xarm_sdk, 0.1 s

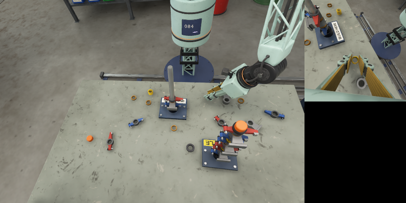R 624 113 56, -24 -43 -87, -87 50 -1, 29. Camera 1156 -19 837, -51 -19 -84, -14 98 -14
arm.set_servo_cartesian([623.7, 113.4, 56.0, -179.6, -29.8, -119.9])
arm.set_gripper_position(138)

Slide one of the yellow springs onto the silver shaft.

arm.set_servo_cartesian([626.1, 110.6, 102.0, -180.2, -29.9, -119.6])
arm.set_gripper_position(2)
